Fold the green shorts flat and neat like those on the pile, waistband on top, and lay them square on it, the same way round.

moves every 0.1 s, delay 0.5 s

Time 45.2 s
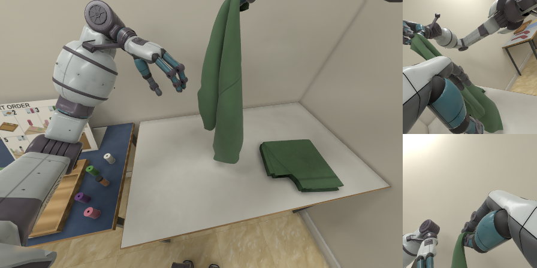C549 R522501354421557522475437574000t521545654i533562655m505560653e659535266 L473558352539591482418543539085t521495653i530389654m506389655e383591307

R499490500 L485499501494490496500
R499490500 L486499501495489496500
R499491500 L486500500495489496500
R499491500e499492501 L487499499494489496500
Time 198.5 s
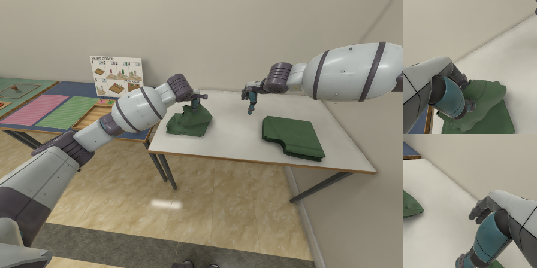C549 R564610401499600509493491599090t521503653i530613655m506613655e640516291 L493621398507599512488513402000t521449652i530430655m506432654e388594308

L499516487513500500500
L498516488513499500500i499518493
L499517488512499500500
L499517489513499500500
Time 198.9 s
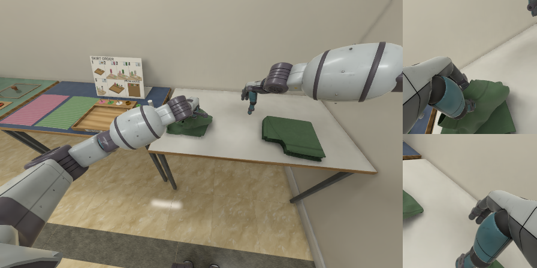C549 R564610401499600509493491599090t521503653i530613655m506613655e640516291 L493628393507595531490532406000t521449652i530430655m506431654e383602299

L499517489513500500500t503479491
L499518489513500500500e498516479
L498518491513500499500e499515480
L499519492513500499500e501516479
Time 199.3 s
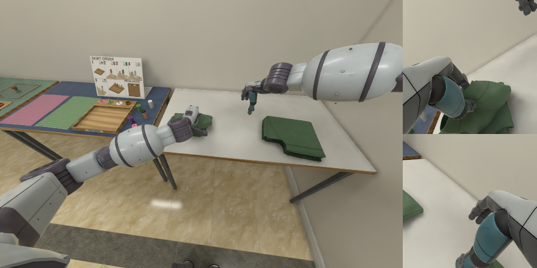C549 R564610401499600509493491599090t521503653i530613655m506613655e640516291 L492634388507587548491549413000t521450652i531431655m506432654e380609290

L499517493512500499500e503515481
L500515494510500499500e503512485
L500511496507500499500
L500507498504500499500
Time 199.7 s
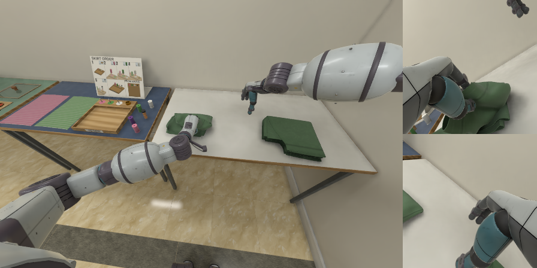C549 R564610401499600509493491599090t521503653i530613655m506613655e640516291 L491641385507576564492565424000t521449652i531431655m506432654e379615280

L500503499502500500500
L500501500
hold
hold
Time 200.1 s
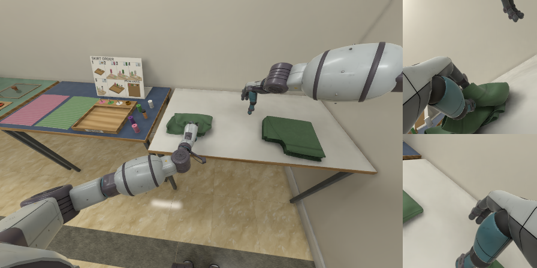C549 R564610401499600509493491599090t521503653i530613655m506613655e640516291 L491647382508566575493575435000t521449652i531431655m506432654e380621274

hold
hold
R496501501499499500500
R491502502
R484504503498498499500
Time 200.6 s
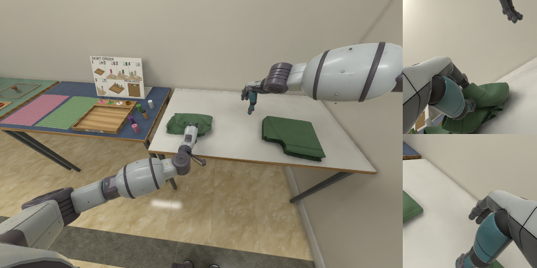C549 R564610401499600509493491599090t521503653i530613655m506613655e640516291 L491647382508564576493576436000t521449652i531431655m506432654e381621273

R477505504496496499500
R470507504495495499500
R467510505494494499500
R466512504494494499500e472499524
R466512504494494499500e472498522
R467513503494494498500
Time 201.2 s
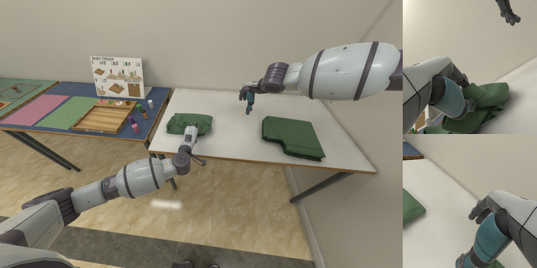C549 R559611402500600506490494599090t521503653i530613655m506613655e635516296 L491647382508564576493576436000t521449652i531431655m506432654e381621273

R467514502494494498500
R468516501494494499500
R468517500495494499500
R469517500496495499500
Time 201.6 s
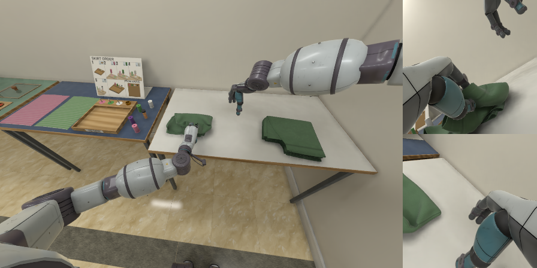C549 R544616403501600497481503598090t521503653i530613655m506613655e623515306 L491647382508565576493576436000t521449652i531431655m506432654e381621273

R469519499496496500500
R470519498498498500500e476508513
R471520497
R474522495
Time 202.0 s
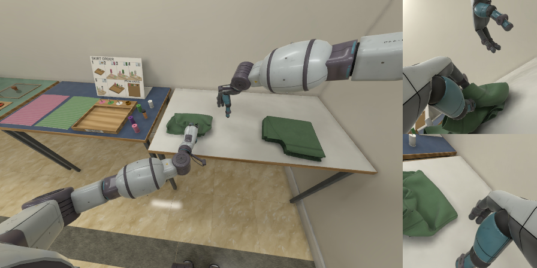C549 R530622403504599487472513595090t521503653i530613655m506613655e611519314 L491648382508564576493576436000t521449652i531431655m506432654e381621273

R478526492
R485526491
R490523492
R495517494
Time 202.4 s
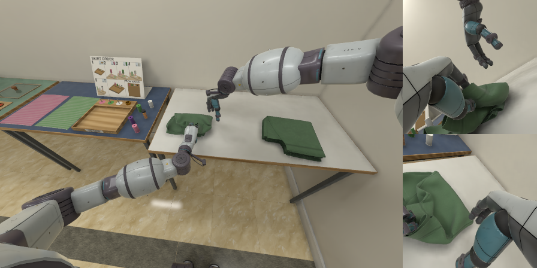C549 R516631402506598483468518593090t521503653i530613655m506613655e600523320 L491647382508565576493576436000t521449652i531431655m506432654e381621273

R498511496
R500504498
hold
R500500500
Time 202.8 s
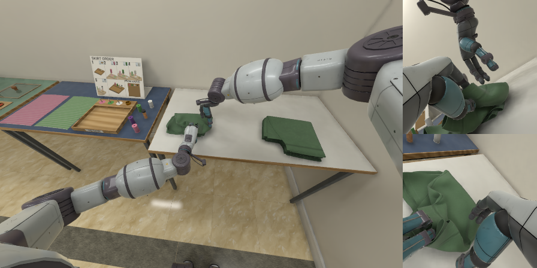C549 R508641399506598483468518593090t521503653i530613655m506613655e595530323 L491647382508565576493576436000t521449652i531431655m506432654e381621273

hold
hold
R500500499
R500501497
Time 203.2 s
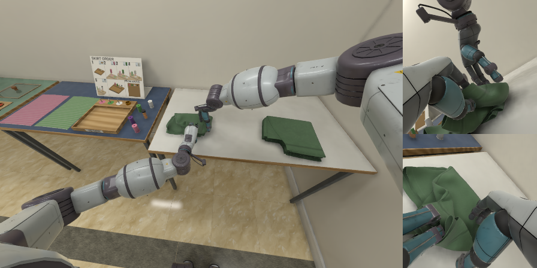C549 R507645398506598483468517593090t521503653i530613655m506613655e595531323 L491647382508564576493576436000t521449652i531431655m506432654e381621273

R501502494
R501502491
R501503488
R502503486
R503503485
R503503486e506496497
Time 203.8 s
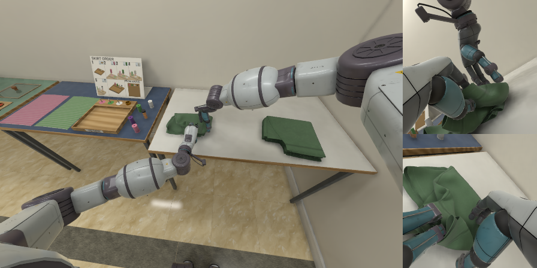C549 R507646396506598484468517593090t521503653i530613655m506613655e595531323 L491647382508564576493576436000t521449652i531431655m506432654e381621273

R503503485
R503502485
R505502486
R505501486
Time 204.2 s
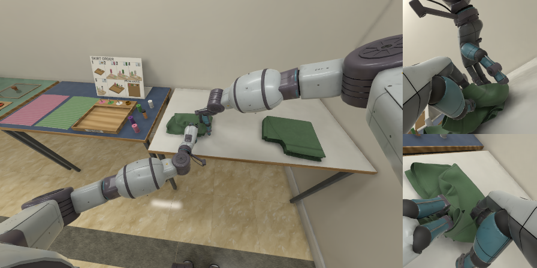C549 R508647391506599484468517593090t521503653i530613655m506613655e599531322 L491647382508564576493576436000t521449652i531431655m506432654e381621273

R506500486
R506501485
R505501485
R505502486
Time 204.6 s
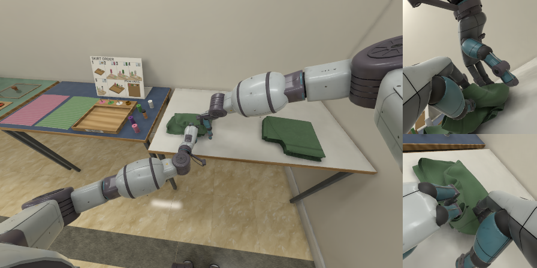C549 R510648384506599484468517593090t521503653i530613655m506613655e602531320 L491648382508564576493576436000t521449652i531431655m506432654e381621273

R505502487
R504502488
R502501490
R502501494
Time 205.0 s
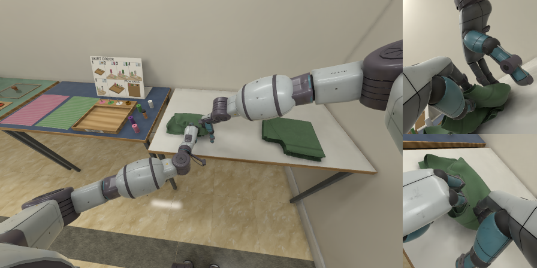C549 R512649378506599484468517593090t521503653i530613655m506613655e606530318 L491648382508564576493576436000t521449652i531431655m506432654e381621273

R501501497
hold
hold
hold
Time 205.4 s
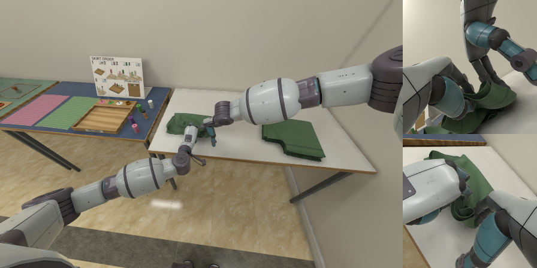C549 R514649373506599484468517593091t521503653i530613655m506614655e610531317 L491648382508564576493576436000t521449652i531431655m506432654e381621273

hold
R500500498 L500501500
R499501495
R499503491e501499500 L500503499
R500504488 L500505498
R502505484 L499506498
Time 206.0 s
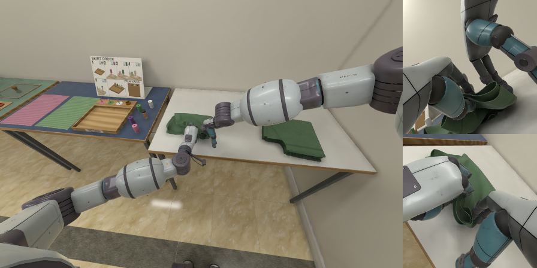C549 R514649372506598484468517593091t521503653i530613655m506614655e610531316 L491648382508564576493576436000t521449652i531431655m506432654e381621273

R504504483 L499505499
R507504482 L500506498
R510503484 L500505498
R513502486 L500504499
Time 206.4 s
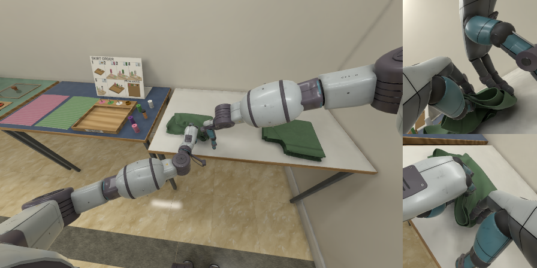C549 R514650368506598484468517593091t521503653i530613655m506614655e611531316 L491649382508565576493576436000t521449652i531431655m506432654e381622273

R514501487
R516499489 L500501500
R516497491 L500501500
R516494493e517499487
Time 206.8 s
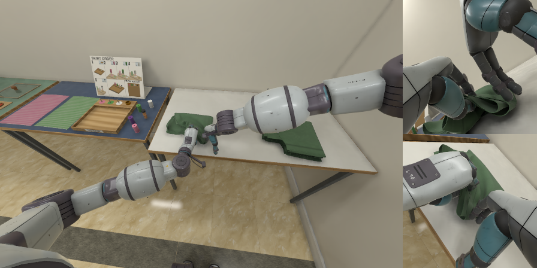C549 R517652361506599484468517593090t521503653i530613655m506614655e616532313 L491651381508564576493576436000t521449652i531431655m506432654e381623272

R515490495e519505485
R513487496e518500486
R513487497
R511483499
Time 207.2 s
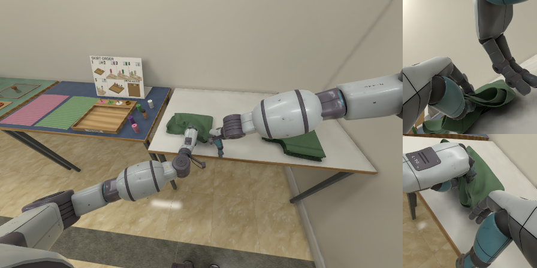C549 R524651356506599484468517593090t521503653i530613655m506614655e622532308 L491652381508564576493576436000t521449652i531431655m506432654e381623271

R510484499 L500500500
R510485500
R511484502
R511484504
